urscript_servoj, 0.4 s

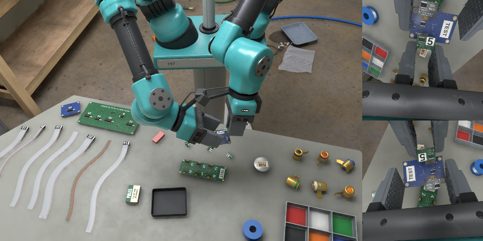R joints -11 45 87 55 50 47, 651 13 165, 6 87 -49, 95 9 29, 59. L joints -22 35 106 -35 31 -38, 650 64 184, 30 -14 -94, -95 -10 -29, 21. Camera 1104 1 817, -60 -10 -79, -5 99 -9
servoj([-0.1913, 0.7810, 1.5193, 0.9572, 0.8731, 0.8258]) # right
rq_move(95) # right
servoj([-0.3881, 0.6093, 1.8568, -0.6030, 0.5443, -0.6580]) # left
rq_move(198) # left

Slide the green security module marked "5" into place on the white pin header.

rq_move(121) # right
servoj([-0.3829, 0.6199, 1.8538, -0.5990, 0.5234, -0.6698]) # left
rq_move(255) # left
